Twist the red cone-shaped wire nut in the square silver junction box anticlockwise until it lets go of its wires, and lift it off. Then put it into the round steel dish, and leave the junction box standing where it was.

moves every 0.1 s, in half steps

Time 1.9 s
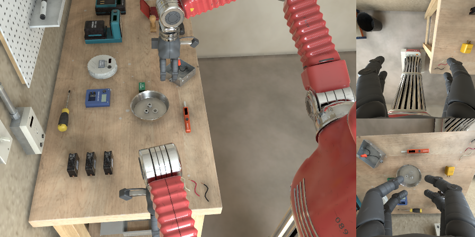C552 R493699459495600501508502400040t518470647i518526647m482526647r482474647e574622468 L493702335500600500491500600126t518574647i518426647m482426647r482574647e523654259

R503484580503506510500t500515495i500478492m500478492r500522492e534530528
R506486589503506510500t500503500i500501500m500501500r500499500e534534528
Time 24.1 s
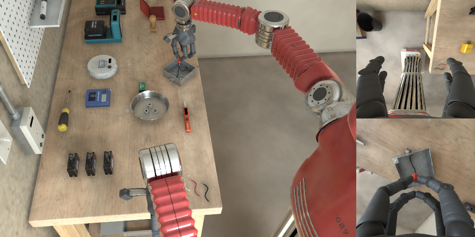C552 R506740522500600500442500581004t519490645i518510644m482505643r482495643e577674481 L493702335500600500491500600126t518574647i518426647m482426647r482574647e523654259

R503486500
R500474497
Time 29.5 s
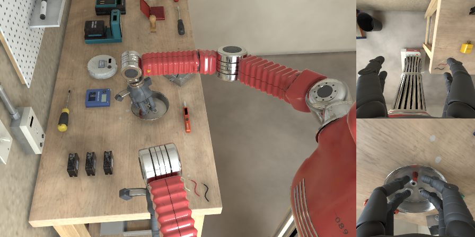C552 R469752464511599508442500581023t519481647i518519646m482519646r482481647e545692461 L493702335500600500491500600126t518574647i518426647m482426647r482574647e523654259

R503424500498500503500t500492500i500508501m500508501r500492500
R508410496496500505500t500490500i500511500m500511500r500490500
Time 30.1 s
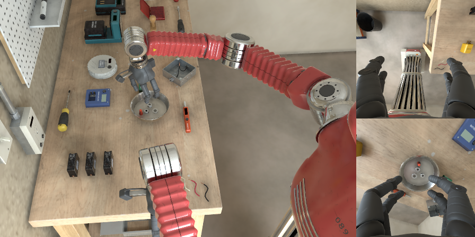C552 R472729461507600506442499581054t519465647i518535647m482535647r482465647e549683467 L493702335500600500491500600126t518574647i518426647m482426647r482574647e523654259

R516466489
hold
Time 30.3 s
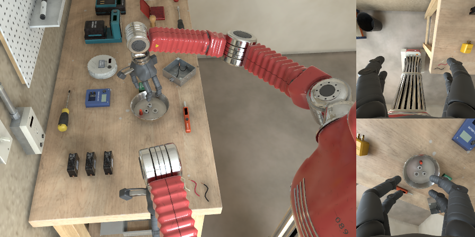C552 R474724460506600504442500581059t519462647i518537647m482537647r482462647e550682467 L493702335500600500491500600126t518574647i518426647m482426647r482574647e523654259

hold
R501498498499500502500
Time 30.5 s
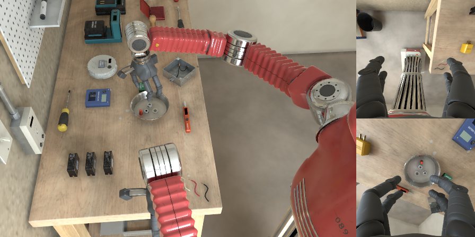C552 R474724460506600504442500581059t519462647i518538647m482538647r482462647e550682467 L493702335500600500491500600126t518574647i518426647m482426647r482574647e523654259

hold
hold
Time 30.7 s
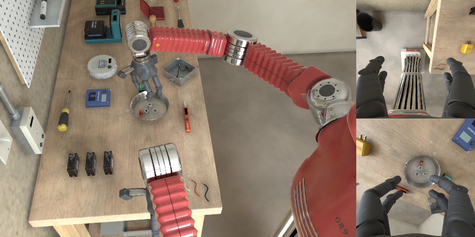C552 R474723459505600504442500581059t519462647i518538647m482538647r482462647e550682468 L493702335500600500491500600126t518574647i518426647m482426647r482574647e523654259

hold
R502498501
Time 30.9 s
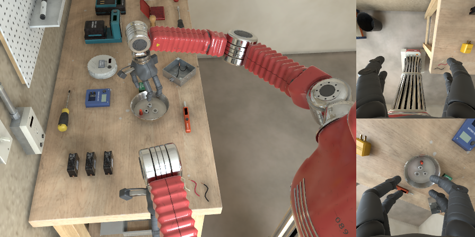C552 R474723459505600504442500581059t519462647i518538647m482538647r482462647e550682468 L493702335500600500491500600126t518574647i518426647m482426647r482574647e523654259

hold
hold
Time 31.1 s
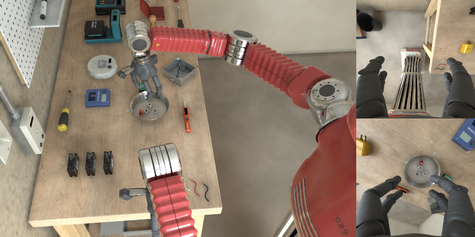C552 R474724460505600504442500581059t519462647i518538647m482538647r482462647e550682468 L493702335500600500491500600126t518574647i518426647m482426647r482574647e523654259

hold
hold
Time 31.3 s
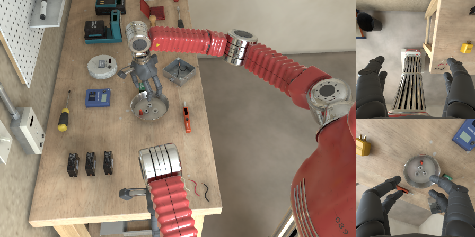C552 R474724460505600504442500581059t519462647i518538647m482538647r482462647e550682468 L493702335500600500491500600126t518574647i518426647m482426647r482574647e523654259

hold
hold
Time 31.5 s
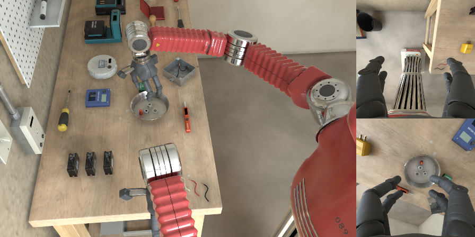C552 R474724460505600504442500581059t519462647i518538647m482538647r482462647e550682468 L493702335500600500491500600126t518574647i518426647m482426647r482574647e523654259

done
